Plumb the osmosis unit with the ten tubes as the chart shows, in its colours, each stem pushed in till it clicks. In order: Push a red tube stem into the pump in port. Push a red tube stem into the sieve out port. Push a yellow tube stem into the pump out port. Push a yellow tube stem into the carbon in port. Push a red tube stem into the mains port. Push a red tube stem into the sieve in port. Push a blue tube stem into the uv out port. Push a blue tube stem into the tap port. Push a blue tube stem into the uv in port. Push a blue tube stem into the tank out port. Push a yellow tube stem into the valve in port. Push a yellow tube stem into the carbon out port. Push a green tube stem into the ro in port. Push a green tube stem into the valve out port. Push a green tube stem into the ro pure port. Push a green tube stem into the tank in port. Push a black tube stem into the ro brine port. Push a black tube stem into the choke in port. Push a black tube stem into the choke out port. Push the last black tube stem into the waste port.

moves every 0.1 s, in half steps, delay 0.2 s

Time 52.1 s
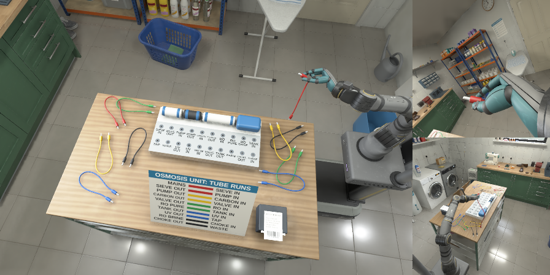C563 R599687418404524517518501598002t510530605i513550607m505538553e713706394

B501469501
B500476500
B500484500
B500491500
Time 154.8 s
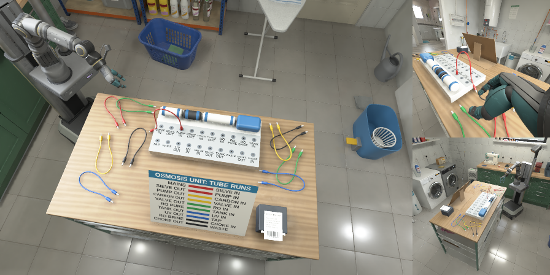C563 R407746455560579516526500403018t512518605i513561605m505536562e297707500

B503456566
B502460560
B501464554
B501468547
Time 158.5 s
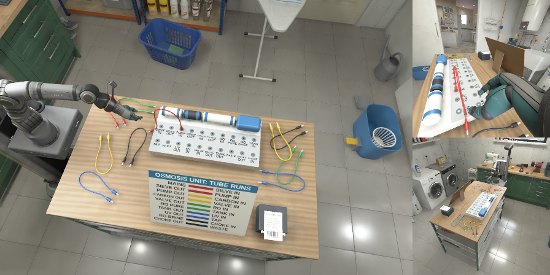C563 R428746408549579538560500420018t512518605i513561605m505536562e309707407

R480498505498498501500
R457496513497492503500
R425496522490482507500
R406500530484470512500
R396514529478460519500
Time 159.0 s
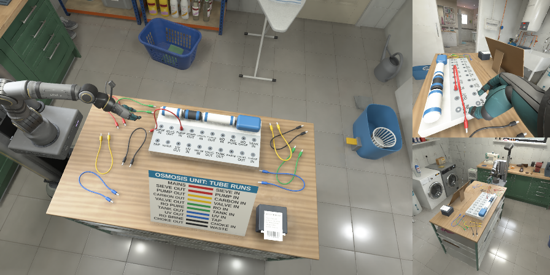C563 R424746409547580538562500422018t512518605i513561605m505536562e304705410

R397526525476452520500
R406538517476446520500
R415546513476442518500
R427552508477440516500
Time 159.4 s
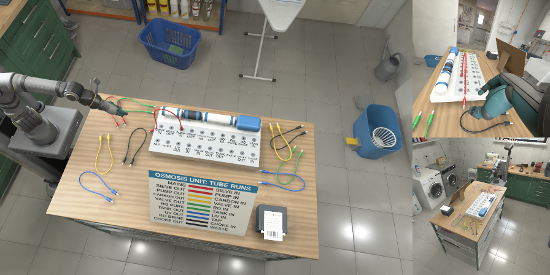C563 R406749414531588536579497439018t512518605i513561605m505536562e290704419

R436556505475440514500
R445558503476440510500
R456558502479440509500
R481556501479440507500
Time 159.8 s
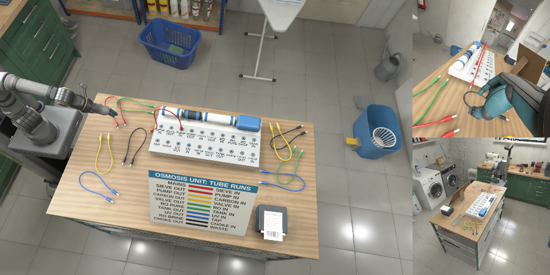C563 R392758415511595529596498471018t512518605i513561605m505536562e284704420

R511550499480438505500
R540532497480438503500
R559514496481438501500
R568498496482440497500
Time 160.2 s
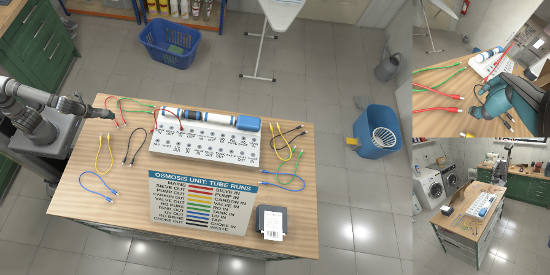C563 R389768415499598519600499508018t512518605i513561605m505536562e291704415

R569490497483440495500
R567486498484440491500
R565486498484438491500
R563486497485440487500
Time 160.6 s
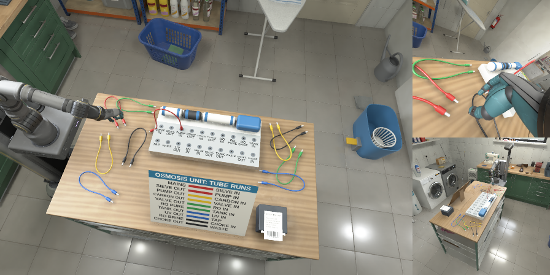C563 R400768414495600506590501544018t512518605i513561605m505536562e306706409

R561486497487440488500
R559488496488440484500
R557490496490440483500
R557492496490442478500
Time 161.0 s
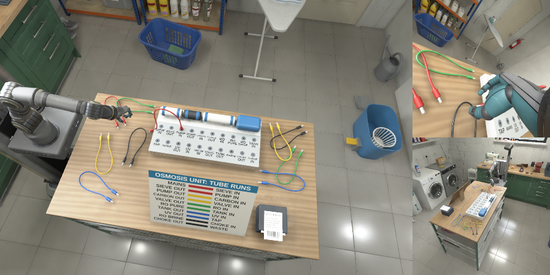C563 R412765414502600497567501574018t512518605i513561605m505536562e320712404

R557494496491442479500
R560500494492446477500
R560512492493452479500
R550534491496470484500
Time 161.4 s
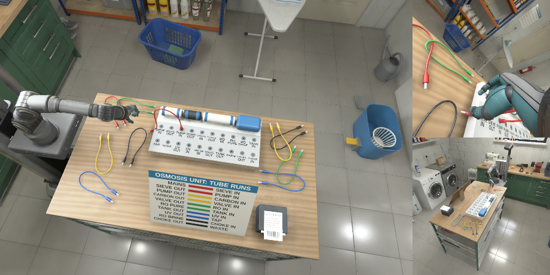C563 R422764413516599494536500593018t512518605i513561605m505536562e332722400

R538556492
R523560494501496498500
R512550495
R505530497
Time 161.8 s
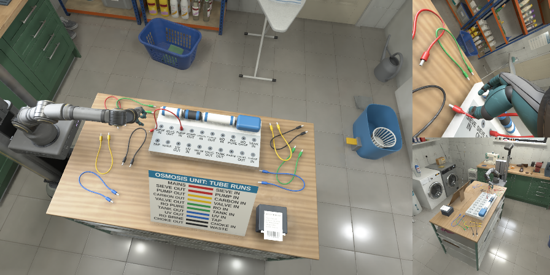C563 R431771412525597495519500598018t512518605i513561605m505536562e340731398

hold
hold
hold
hold
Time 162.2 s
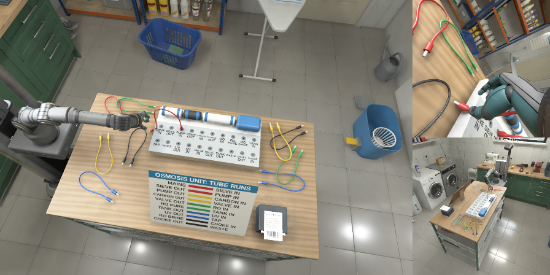C563 R432776412525597495519500598018t512518605i513561605m505536562e341732398

hold
R503518505492504506500
R507540510487506511500
R514554508487506511500
R517554499
R519544491
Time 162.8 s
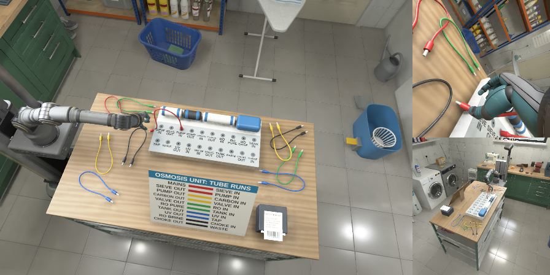C563 R433780413521597490521506598018t512518605i513561605m505536562e343735400

R519536491
R516526494
R512518495
hold
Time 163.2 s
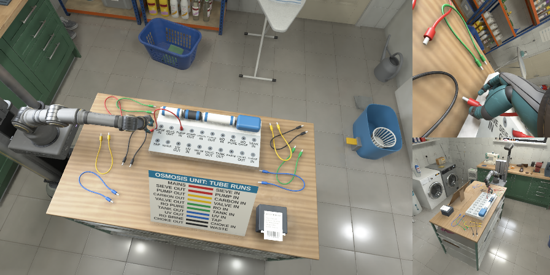C563 R436788412519597488522508597018t512518605i513561605m505536562e347741400

hold
hold
R501500498t501503500i500498500
R502502499t501505500i500495500
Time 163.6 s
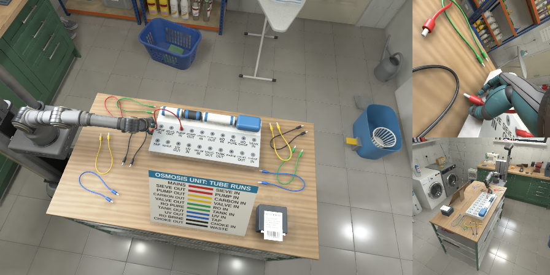C563 R437790411519597488522508597018t512518605i513561605m505536562e348742400

R502502499498498499500t500505500
Rt500505500i500495500
Rt500504500i500495500
Rt500504500i500495500
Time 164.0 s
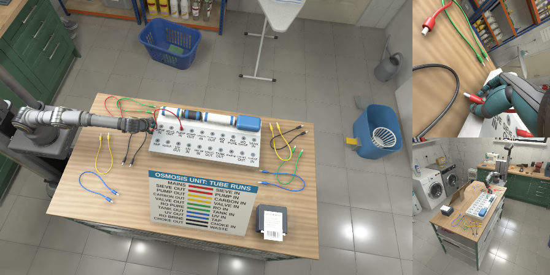C563 R437790411520597487521508597010t513524605i513556605m505536562e348743400

Rt500504500i500495500
Rt500505500i500495500
Rt500505500i501495500
Rt500504499i501496499
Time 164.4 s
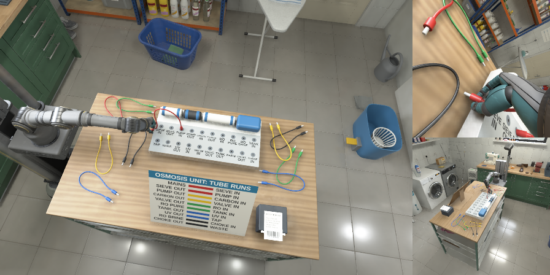C563 R437790411520597487521508597003t513528605i513551606m505536562e348743400

Rt501512495i502488495m500500499
Rt502520491i503480490m500500497
Rt501515494i502486494
Rt501508497i501493497m500500497
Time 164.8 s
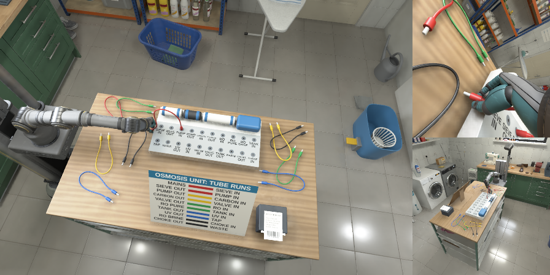C563 R437790411520597487521508597000t513535602i515543603m505536560e348743400

Rt501510496i500491496m500500497
hold
Ri502490496m500500497
hold
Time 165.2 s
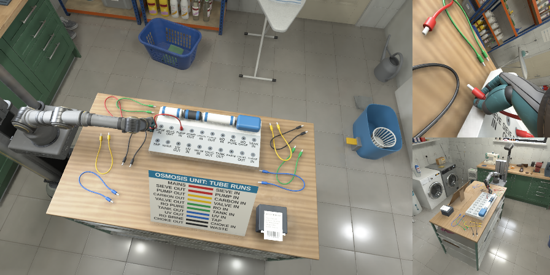C563 R437790411520597487521508597000t512535602i514543603m505537557e348743400

Rt501507497i501493497m500500498
Rt501505499i500496499m500500498
Rm500501498
Ri501495498
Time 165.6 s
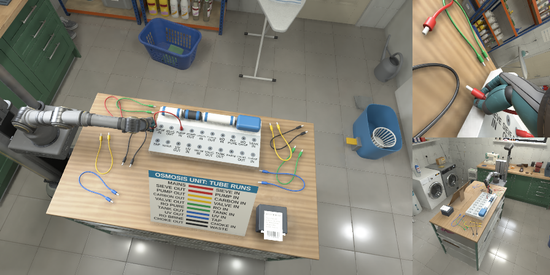C563 R437790411520597487521508597000t512535603i514543604m505537554e348743400

Rt501506498i501494498
hold
hold
hold
